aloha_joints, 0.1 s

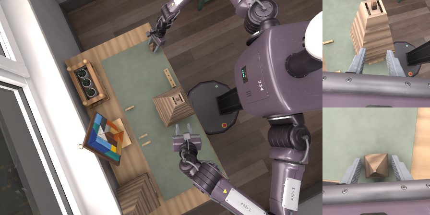R joints 74 70 -124 84 -16 4 -100, 477 -420 40, 38 19 -91, 45 -89 0, 59. L joints 104 71 -96 120 -59 35 57, 408 133 386, -7 -66 -75, -100 9 1, 40. Torso joints 818. Base. Camera 504 125 1191, -2 -11 -99, -99 16 0
[1.815, 1.237, -1.684, 2.100, -1.037, 0.613, 0.990, 0.36, 1.299, 1.219, -2.172, 1.463, -0.280, 0.075, -1.753, 0.54, 0.818, 0.000, 0.000, 0.000]

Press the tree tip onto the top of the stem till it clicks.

[1.815, 1.237, -1.684, 2.101, -1.037, 0.613, 0.990, 0.36, 1.299, 1.220, -2.172, 1.462, -0.281, 0.078, -1.753, 0.17, 0.818, 0.000, 0.000, 0.000]
